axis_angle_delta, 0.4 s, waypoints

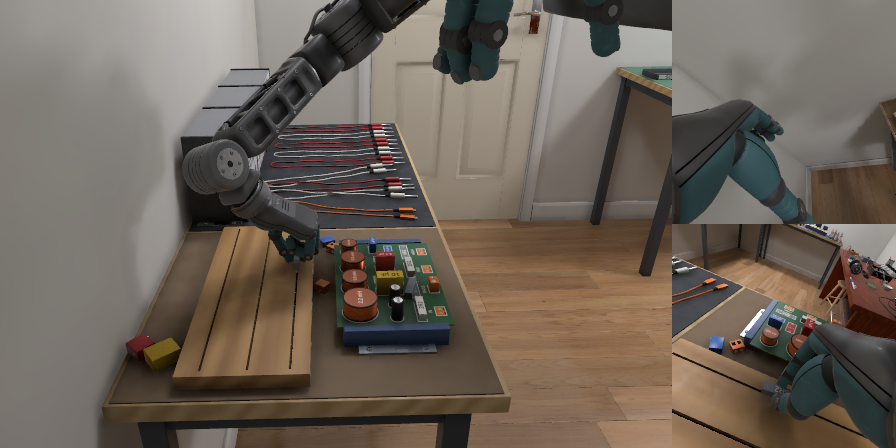R 420 -253 48, -11 -23 -97, -91 42 0, 0, tips 15 35 124, 16 57 125, 6 44 71, -10 41 63. L 449 242 459, 0 0 -100, -100 0 0, 96, tips 15 12 123, 21 -106 124, 4 -106 125, -13 -107 122. Base. Camera 702 497 514, -38 -81 -45, -90 43 -1

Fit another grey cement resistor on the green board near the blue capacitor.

right position: 0.0 0.0 0.8; rotation: 0.54 0.79 0.30 0.1; gripper: 0.0; thumb: 0.1 1.4 -0.5; index: 0.2 -1.3 -0.5; middle: 0.0 0.0 -0.4; ring: 0.0 0.1 -0.4
base: 0.0 0.0 0.0
